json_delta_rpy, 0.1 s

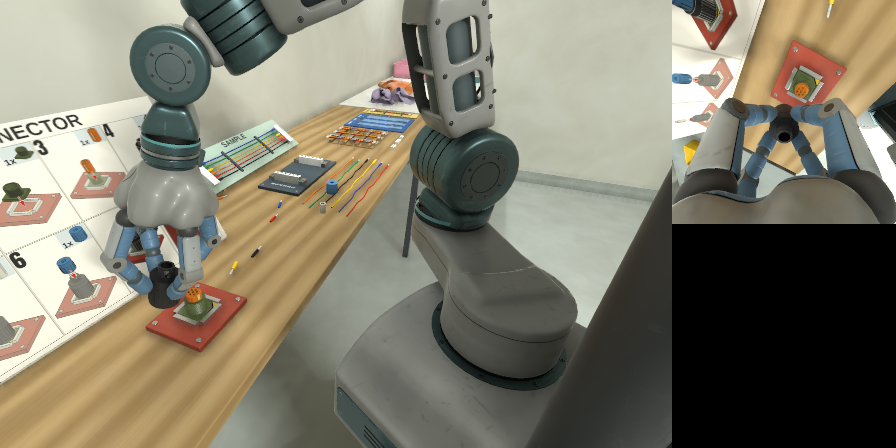R 371 293 105, 9 22 -97, -99 -11 -12, 33, tips 0 -26 157, 26 0 157, 0 26 158, -26 0 157. Base. Camera -52 361 405, 66 -56 -51, -64 -77 1

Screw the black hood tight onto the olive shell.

{"arm": {"position": {"x": 4.6, "y": -8.9, "z": -1.1}, "rotation": {"roll": -2.3, "pitch": 0.0, "yaw": 6.5}, "grip": 0.11}}
